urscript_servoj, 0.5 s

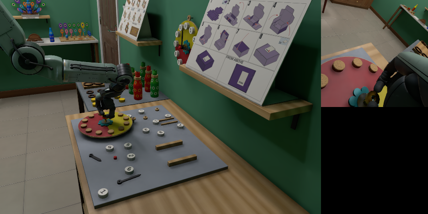R joints 38 20 61 34 -96 -114, 491 -183 70, 0 0 -100, 25 97 0, 11, tips 23 35 129, 24 75 131, 8 54 76, -13 51 68. Torso joints 826. Base. Camera -303 -932 610, 79 45 -42, 51 -86 2
servoj([0.6559, 0.3454, 1.0648, 0.5931, -1.6781, -1.9915])
rq_move(231)
set_thumb([0.023, 0.035, 0.129])
set_index([0.024, 0.075, 0.131])
set_middle([0.008, 0.054, 0.076])
set_ring([-0.013, 0.051, 0.068])
set_torso([0.826])
set_base([0.000, 0.000, 0.0000])

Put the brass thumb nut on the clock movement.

servoj([0.6559, 0.3519, 1.0303, 0.5915, -1.6536, -2.0074])
rq_move(255)
set_thumb([0.022, 0.038, 0.126])
set_index([0.024, 0.070, 0.129])
set_middle([0.008, 0.054, 0.075])
